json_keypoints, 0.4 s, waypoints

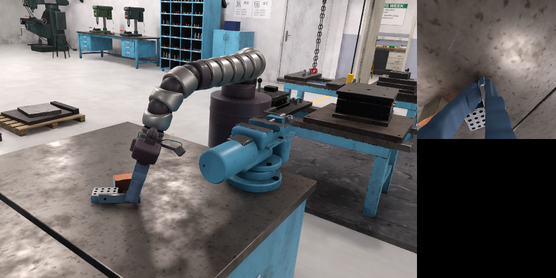R 806 140 862, 34 -8 -94, 71 68 20, 11. Camera 1396 824 1371, -76 -55 -34, -60 80 5
{"arm": {"points": [765.1, 149.3, 975.0, 794.5, 129.0, 859.3, 816.7, 150.2, 865.5]}}

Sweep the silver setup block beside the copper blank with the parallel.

{"arm": {"points": [756.9, 141.2, 976.3, 786.9, 122.5, 861.1, 801.5, 136.4, 864.5]}}
